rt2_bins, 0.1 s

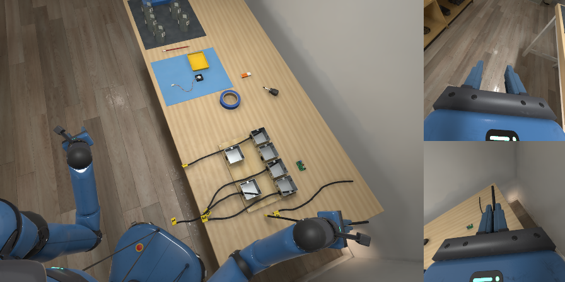R 559 -507 331, 54 -61 -57, -81 -56 -16, 7. L 378 506 162, 35 74 -57, 91 -42 0, 48. Base. Camera 278 -146 1048, 38 17 -91, 51 -86 6

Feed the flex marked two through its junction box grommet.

0 127 129 131 128 128 128 255 128 128 128 128 128 128 124 128 128 128
